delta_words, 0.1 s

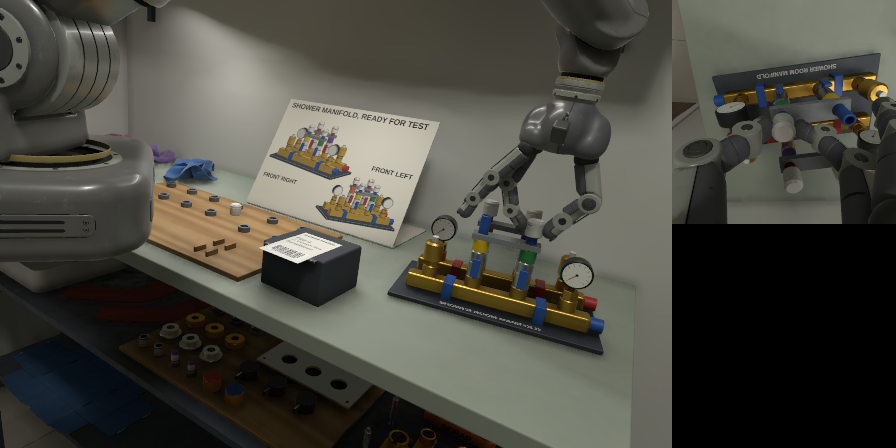R 320 166 657, -4 100 3, -84 -5 54, 18, tips 0 -22 175, 30 98 175, 0 19 177, -30 108 170. Camera 330, 3 30 95, 99 -12 0

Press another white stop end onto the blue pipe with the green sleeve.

R down 5 close 15t500514495i500501500m500478491r500501500
